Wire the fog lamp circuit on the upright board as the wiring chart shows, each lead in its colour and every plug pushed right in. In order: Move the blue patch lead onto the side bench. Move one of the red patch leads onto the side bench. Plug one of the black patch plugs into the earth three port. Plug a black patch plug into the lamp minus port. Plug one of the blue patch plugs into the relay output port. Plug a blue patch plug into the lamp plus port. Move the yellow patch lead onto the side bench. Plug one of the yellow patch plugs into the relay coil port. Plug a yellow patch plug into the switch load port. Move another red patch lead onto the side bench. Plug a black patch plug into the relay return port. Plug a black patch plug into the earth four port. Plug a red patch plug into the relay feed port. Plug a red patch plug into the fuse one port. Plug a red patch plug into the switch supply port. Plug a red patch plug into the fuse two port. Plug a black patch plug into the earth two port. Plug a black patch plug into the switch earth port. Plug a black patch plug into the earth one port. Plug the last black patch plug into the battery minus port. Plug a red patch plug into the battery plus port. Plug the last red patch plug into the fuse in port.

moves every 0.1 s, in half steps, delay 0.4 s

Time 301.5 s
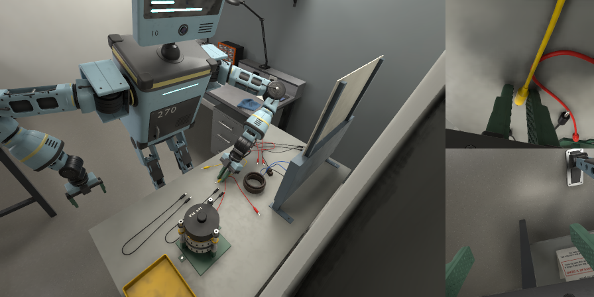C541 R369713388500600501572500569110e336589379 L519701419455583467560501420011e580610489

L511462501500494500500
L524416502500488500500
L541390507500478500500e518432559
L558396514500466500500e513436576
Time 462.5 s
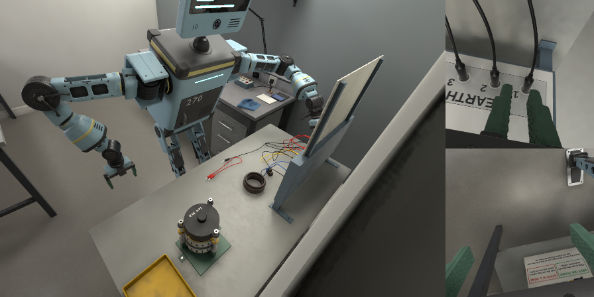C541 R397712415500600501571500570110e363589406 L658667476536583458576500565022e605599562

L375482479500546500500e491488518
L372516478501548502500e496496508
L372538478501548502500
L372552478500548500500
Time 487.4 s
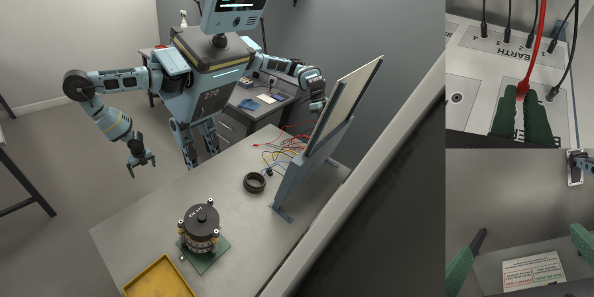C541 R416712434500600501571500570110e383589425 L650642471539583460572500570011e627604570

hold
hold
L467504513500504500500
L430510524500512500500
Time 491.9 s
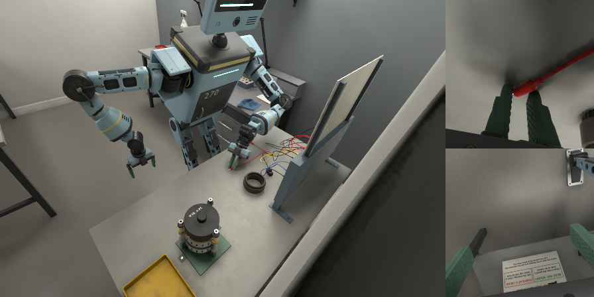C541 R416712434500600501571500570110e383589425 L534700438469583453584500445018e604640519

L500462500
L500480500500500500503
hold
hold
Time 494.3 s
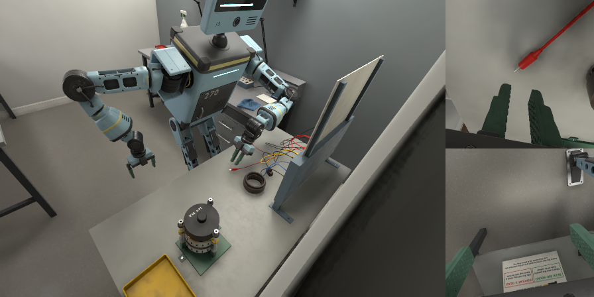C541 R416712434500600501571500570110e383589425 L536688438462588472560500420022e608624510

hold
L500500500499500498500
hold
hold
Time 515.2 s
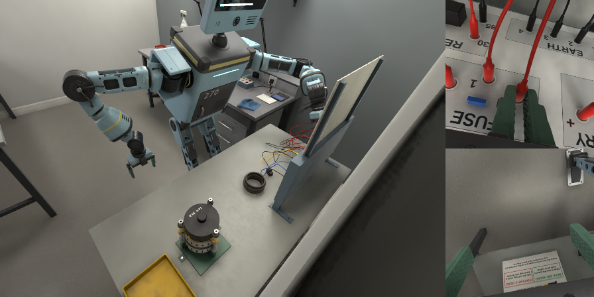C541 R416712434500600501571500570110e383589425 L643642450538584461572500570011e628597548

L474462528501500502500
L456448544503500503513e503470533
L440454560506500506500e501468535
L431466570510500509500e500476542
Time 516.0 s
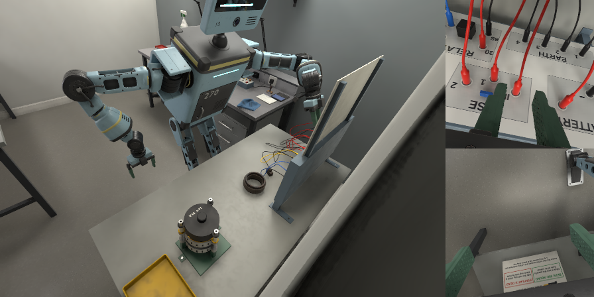C541 R416712434500600501571500570110e383589425 L632632461536586463572500570031e629592555

L433474569510500511500
L440478560510500509500
L453482548509500508500e496482514
L470488529e497484510
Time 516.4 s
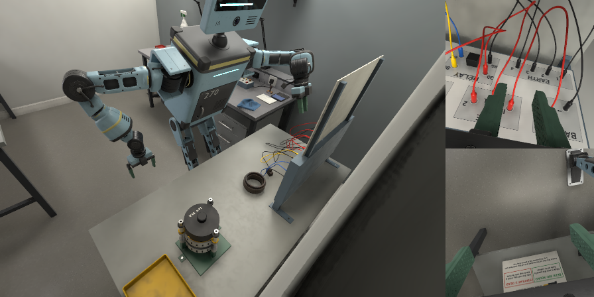C541 R416712434500600501571500570110e383589425 L617625476530590469571500570031e628588564

L486496513
L497498503
hold
hold
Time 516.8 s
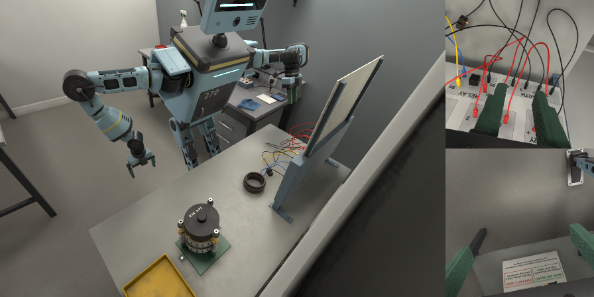C541 R416712434500600501571500570110e383589425 L606621488525593474571500570031e627584569

hold
hold
hold
hold
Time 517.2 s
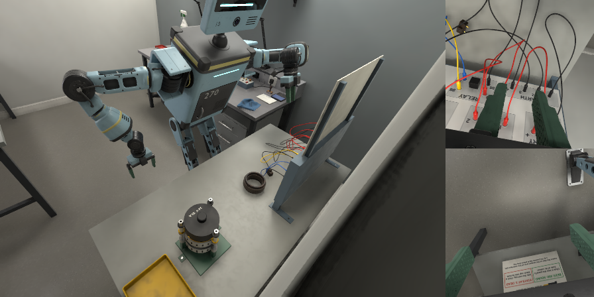C541 R416712434500600501571500570110e383589425 L605620489524594475571500570031e627584570

hold
hold
hold
hold
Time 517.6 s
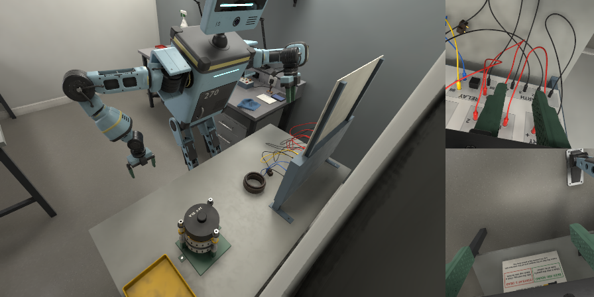C541 R416712434500600501571500570110e383589425 L605620489524594475571500570031e627584570

hold
hold
hold
hold
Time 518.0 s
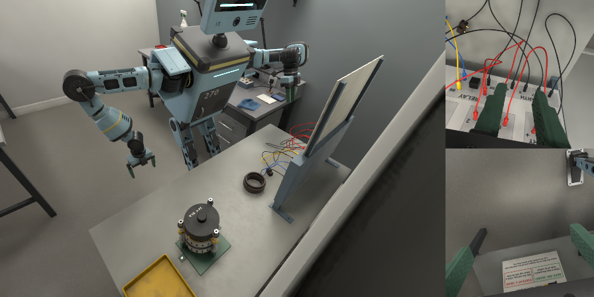C541 R416712434500600501571500570110e383589425 L605620489524594475571500570031e627584570

done
